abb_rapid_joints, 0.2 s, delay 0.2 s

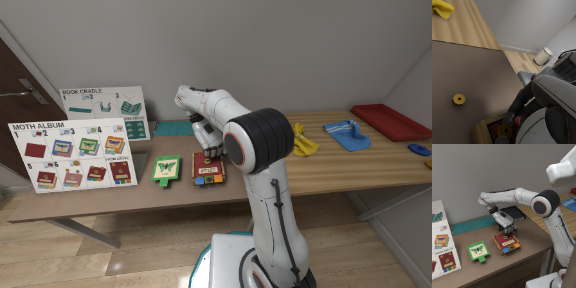R joints -32 25 84 -60 133 113, 494 198 56, 1 1 -100, -65 -76 -2, 7, tips 24 46 154, 25 87 155, 9 62 94, -14 58 84, -30 58 77. Torso joints 304. Base. Camera 23 162 594, 71 4 -70, 6 -100 0
MoveAbsJ [-31.7,25.5,83.6,-60.0,133.3,113.4], vmax, fine, tool0;
g_MoveTo 6.9;
Set_thumb [24.4,46.3,153.8];
Set_index [25.1,87.4,155.1];
Set_middle [8.9,61.6,94.4];
Set_ring [-14.0,58.3,84.3];
Set_little [-30.1,57.6,76.6];
Set_torso [304.2];
Set_base [0.0,0.0,0.0];

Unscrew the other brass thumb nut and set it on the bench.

MoveAbsJ [-39.6,11.5,103.0,-64.6,103.5,94.9], vmax, fine, tool0;
g_MoveTo 0.0;
Set_thumb [25.3,55.1,150.7];
Set_index [26.3,79.8,152.0];
Set_middle [8.9,62.2,90.3];
Set_ring [-14.4,59.5,80.1];
Set_little [-30.4,59.3,72.0];
Set_base [0.2,0.1,0.0];
